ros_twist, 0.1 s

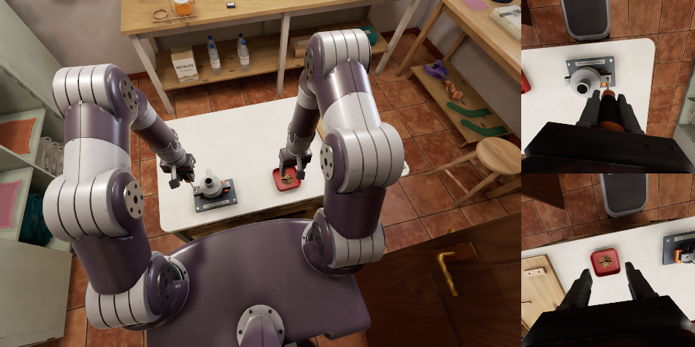R 363 -215 226, -1 0 -100, 0 100 0, 60. L 422 153 228, 0 0 -100, 26 97 0, 30. Base. Head -13 63. Camera 5 -15 974, 44 -11 -89, -23 -97 0

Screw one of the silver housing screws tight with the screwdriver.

right_twist: {linear: {x: 0.000, y: 0.000, z: 0.000}, angular: {x: 0.00, y: 0.00, z: 0.00}}
right_gripper: {position: 0.060}
left_twist: {linear: {x: 0.000, y: 0.000, z: 0.000}, angular: {x: -0.03, y: 0.02, z: 2.24}}
left_gripper: {position: 0.000}
cmd_vel: {linear: {x: 0.000, y: 0.000}, angular: {z: 0.00}}
head: {pan: 0.00, tilt: 0.00}
